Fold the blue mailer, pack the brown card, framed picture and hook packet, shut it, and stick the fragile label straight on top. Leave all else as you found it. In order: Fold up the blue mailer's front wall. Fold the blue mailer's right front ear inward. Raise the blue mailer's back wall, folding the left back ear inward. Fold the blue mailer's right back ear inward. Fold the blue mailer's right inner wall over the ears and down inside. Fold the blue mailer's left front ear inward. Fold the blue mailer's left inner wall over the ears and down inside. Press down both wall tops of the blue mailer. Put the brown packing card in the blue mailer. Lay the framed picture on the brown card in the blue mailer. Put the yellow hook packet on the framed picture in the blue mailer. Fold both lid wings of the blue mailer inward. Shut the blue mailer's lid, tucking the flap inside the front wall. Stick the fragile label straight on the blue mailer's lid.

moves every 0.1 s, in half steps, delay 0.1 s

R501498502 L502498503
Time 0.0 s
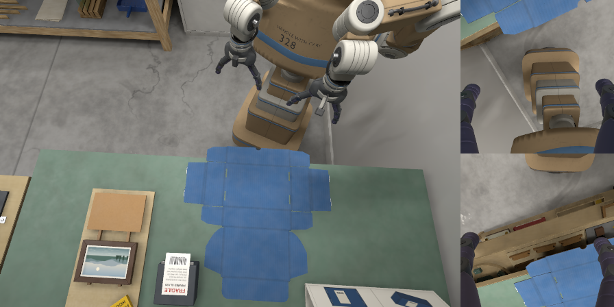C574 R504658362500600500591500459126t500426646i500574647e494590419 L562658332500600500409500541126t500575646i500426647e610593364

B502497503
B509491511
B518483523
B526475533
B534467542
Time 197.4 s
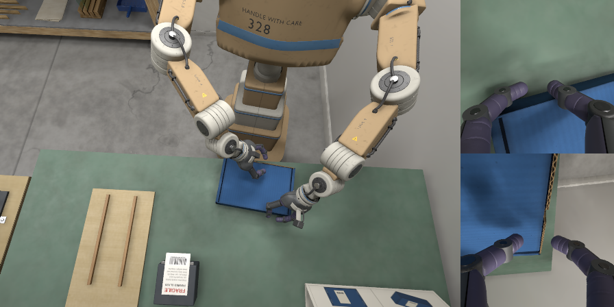C574 R526684297558582497517492598031t500476646i500524647e462612350 L535694254458584465411469534021t500519647i500482647e594616325

R496472512
hold
R500496504
hold
hold
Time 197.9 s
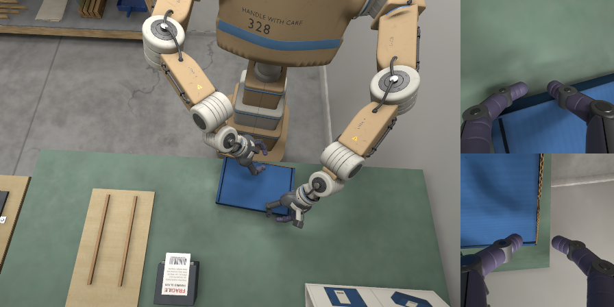C574 R525679298558582497517491598032t500475646i500524647e459609351 L535694254458584465411469534021t500519646i500482647e594616325

hold
Lt500500501
R500496507
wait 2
R499498503
hold
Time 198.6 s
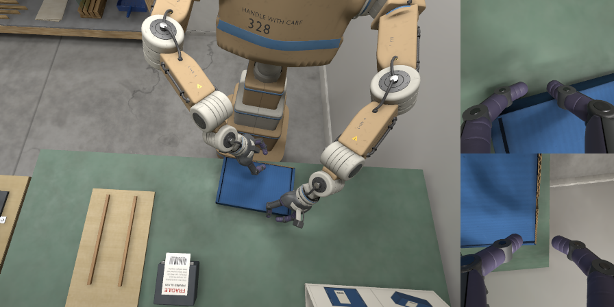C574 R526679299558582498516491598032t500475646i500524647e458608351 L535694254458584465411469534021t500519646i500482647e594616325

R486498499495500503500 L503480501t500494500i500505500
R460498491485502506500 L506452490
R436496482476504510500 L509432488t500494500i500505500
R422496479470506513500 L511434498t500494500i500505500
R409496473463506515500 L522448510504498502500t500494500i500505500
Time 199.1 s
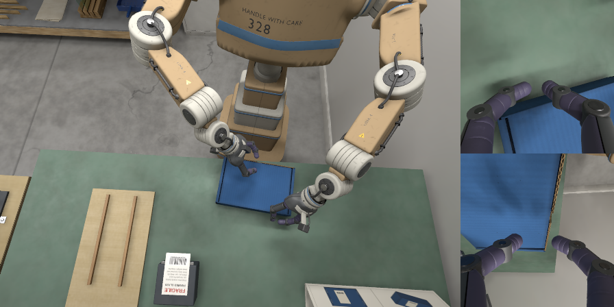C574 R516679296553584487518504598032t500475646i500524647e452607352 L536685251458584465411469535010t500513646i500486647e593612325

R393496466457506518500e427486530 L544464518510494506500t500494500i500505500
R387498463456508519500 L561478524517492509500t500495500i500505500
R382498458452508521500 L576480529522490513500i500505500
R384500462451508520500 L574482530522490513500t500498499i500501499
R380500459451508520500 L569482529519490512500t500494497i500508497
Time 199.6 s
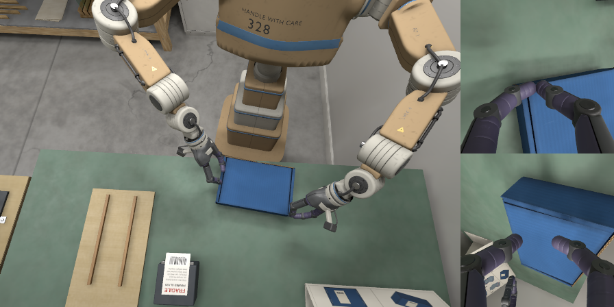C574 R487679285537579451520545587032t500475646i500524647e432605361 L550677256454584472412460524000t500506647i500492647e608604325

R379500460453508519500 L554486524515492510500
R383500460453508519500e453530538 L538488517511494507500t500496498i500506498
R383500460453510519500 L525492511508496505500
R391500462455508518500 L511496507
R410500470463506515500
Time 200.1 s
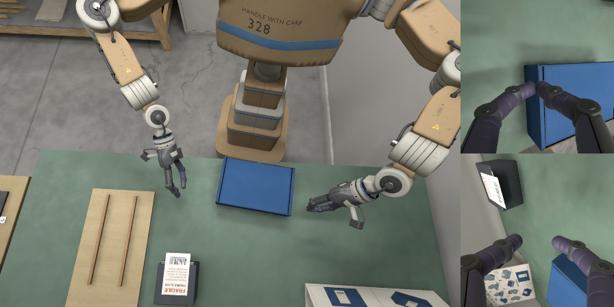C574 R456678273520557421514579560033t500475646i500524647e417612372 L560675260450583478414452515000t500505646i500492647e621603326

R437500480472506512500 L502496503i500505498
R462498488481504507500
R468498489484502505500
R469498491485502506500 Lt500497499
R469498491485502506500
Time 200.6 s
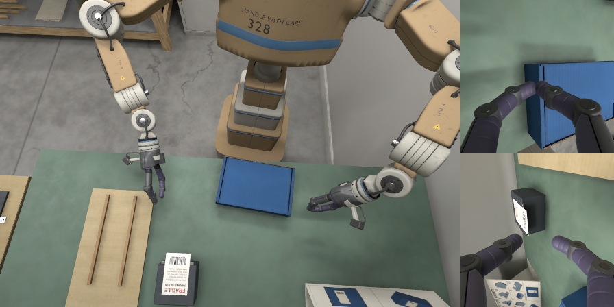C574 R441679268512542410508590543033t500475646i500524647e413619377 L561674260450584478414452514000t500505646i500492647e622602326

R477496493489502504500 Lt500497498i500504498
R489498497 Lt500497498
L502498503
hold
hold
hold
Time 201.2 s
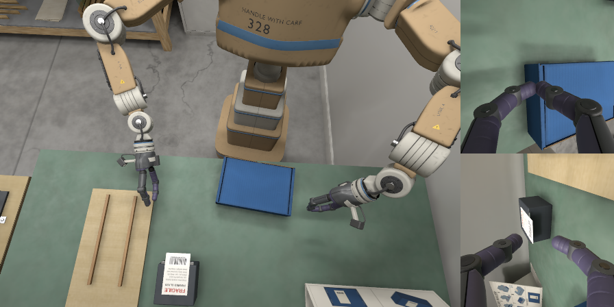C574 R436679266510536407506593537033t500475646i500524647e413622377 L561674260450584478414452515000t500505646i500492646e622603326

hold
R503494501
R504494500
Lt500498498
hold
Lt500498499
B501500501
B506501511
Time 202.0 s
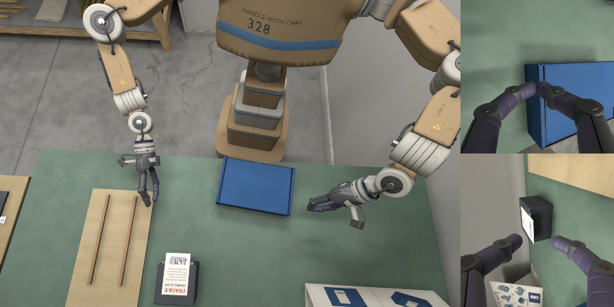C574 R437679266510536407506593537033t500475646i500524647e413622377 L561674260450584478414452514000t500506645i500493646e622603326

Li500503499 B514502528
B521504542
B522504544
B518503536
B510502520
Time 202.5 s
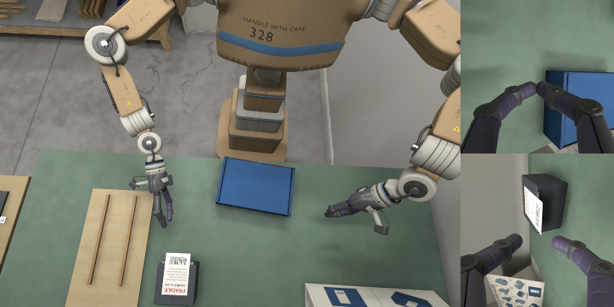C574 R453679248520537409503593538033t500475646i500524647e418622356 L576675255452584473412452505000t500506646i500493646e630603327

hold
L497494511500500500500
L499498505
hold
hold
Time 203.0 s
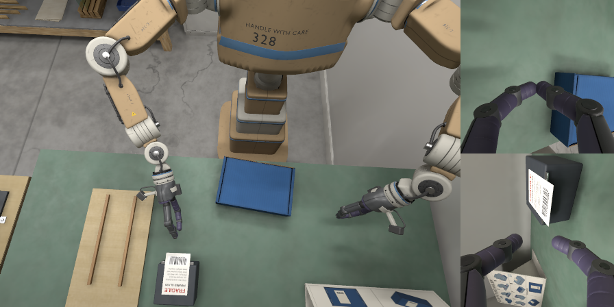C574 R458678244523536410501593537033t500475646i500524647e420622350 L582674255453584472413452503000t500506646i500493646e634602328

hold
R500496504
hold
hold
hold
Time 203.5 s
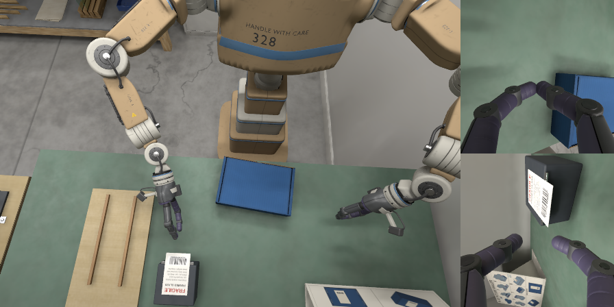C574 R458679243523536410501593538033t500475646i500524647e420622350 L582674254453584472412452502000t500506646i500493646e633603328

R501520486493500500500
R500542469487500501500
R502552460484500500500
R502546457484500500500
R503530459488500500500
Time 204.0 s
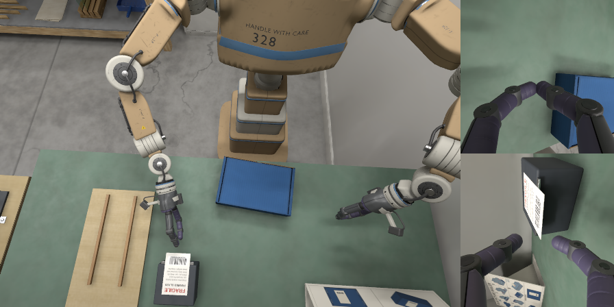C574 R458687236523529407501595530033t500475646i500524647e427631346 L582675254453584472412452502000t500506646i500493646e633603328

R502512460
R500502461
R500500465
R501498483
hold
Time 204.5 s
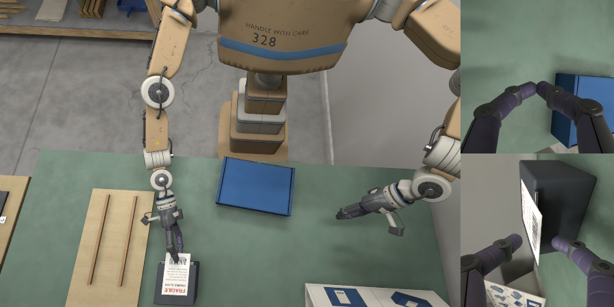C574 R458691225524525406501597526033t500475646i500524647e445644341 L582675254453584472412452502000t500506646i500493646e633603328

hold
hold
hold
Rt500505500i500495500
hold
Rt500505500i500495500
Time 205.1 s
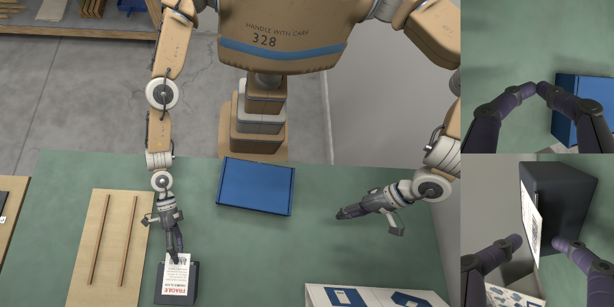C574 R458691225523525406501596526031t500476646i500524647e447646341 L582674254453584472413452502000t500506646i500493646e633603328

Rt500505500i500495500
Rt500505500i500495500
Rt500505500i500495500
Rt500505500i500495500
Rt500505500i500495500
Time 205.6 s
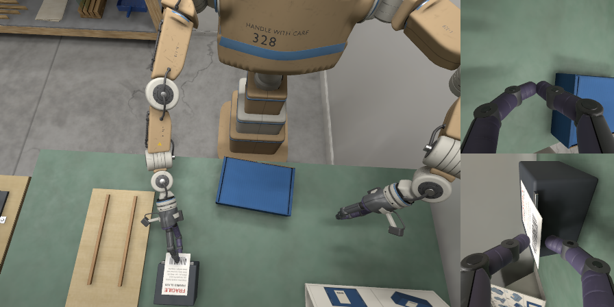C574 R458691224523525406501596526015t500484646i500516647e447646341 L582675254453584472413452502000t500506646i500493646e633603328

Rt500505500i500495500
Rt500505500i500495500
Rt500505500i500495500
Rt500505500i500495500
R501494506t500501500i500495500
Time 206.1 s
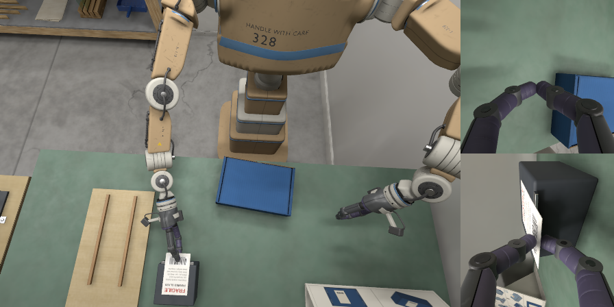C574 R458691224523525406501597526001t500491646i500509647e447646341 L582675254453584472413452502000t500506646i500493646e633603328

Rt500503498i500496498
Rt500506496i500491495
Rt500509495i500488493
hold
hold
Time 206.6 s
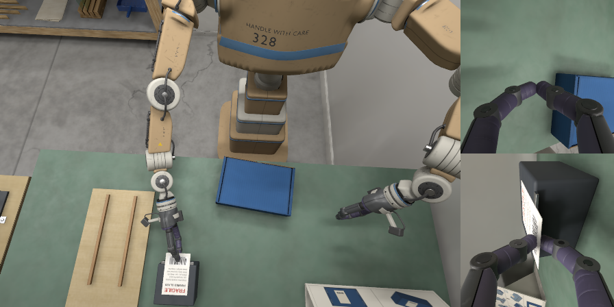C574 R458691224523525406501597526000t500493646i500507646e448646341 L582675254453584472413452502000t500506646i500493646e633603328

Rt500508497i500489495
hold
hold
hold
R501490509
R503474517
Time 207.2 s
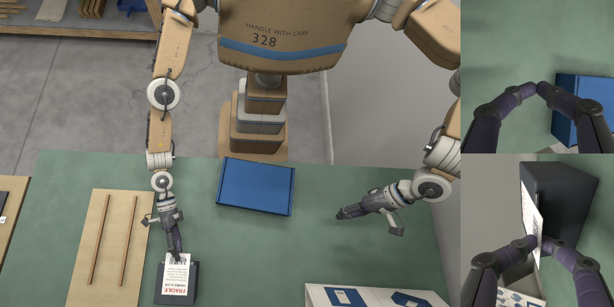C574 R458691224523525406501597526000t500493646i500506646e448646341 L582675254453584472413452502000t500506646i500493646e633603328

R501454530
R502438538503500501500i500488494
R500424535507500500500e439420506
R502432527507498500500e460428507
R501444521507498500500
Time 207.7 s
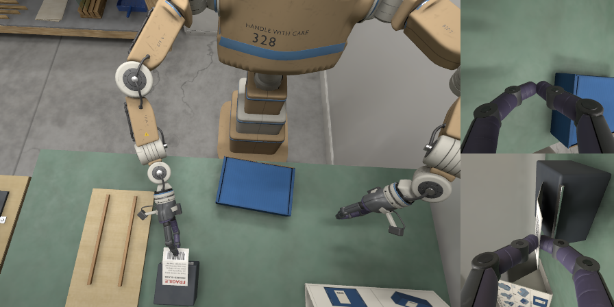C574 R458680230522527406501596528000t500494645i500507646e431630343 L582674255453584472413452502000t500506646i500493646e634602328

R501468513
R501484506
hold
hold
R527494514 L506492506
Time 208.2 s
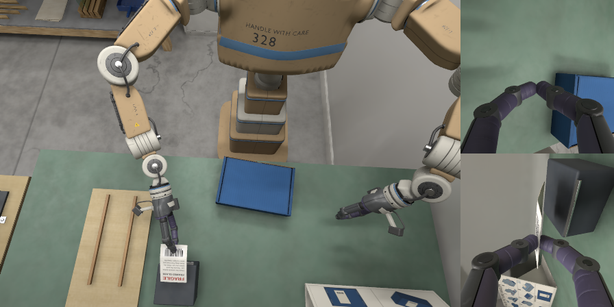C574 R458673232523530407501595531000t500494645i500507646e427623344 L582675254453584472412452502000t500506646i500493646e633603328

R554494524500498500500 L511490507
R570494531500496500500
R579496535500496500500
R596496540500496500500
R614496546500494500500
